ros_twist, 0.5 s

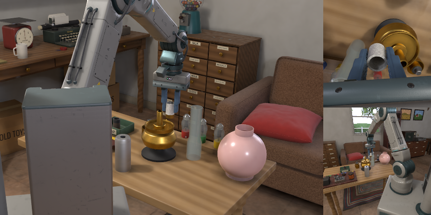R 442 -318 980, 0 0 -100, 51 86 0, 28. Base. Camera -781 -8 1460, 91 -21 -36, -21 -98 3

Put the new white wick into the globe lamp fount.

twist: {linear: {x: 0.106, y: 0.037, z: 0.014}, angular: {x: 0.01, y: 0.00, z: 0.34}}
gripper: {position: 0.023}
cmd_vel: {linear: {x: 0.000, y: 0.000}, angular: {z: 0.000}}
